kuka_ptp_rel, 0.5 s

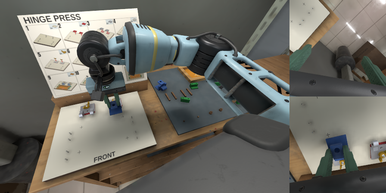R joints 122 18 -85 96 -87 96 -94, 486 -33 95, 0 0 -100, 13 99 0, 23. L joints 153 63 -94 117 -64 107 -99, 399 308 242, -1 0 -100, -42 91 0, 110. Torso joints 374. Base. Head -25 48. Camera 198 -33 424, 61 -28 -74, -42 -91 0

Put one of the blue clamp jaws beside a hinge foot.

R: PTP_REL {A1 -0.42, A2 0.01, A3 -0.29, A4 0.08, A5 -0.44, A6 -0.38, A7 0.02}
R: GRIP(0.1)
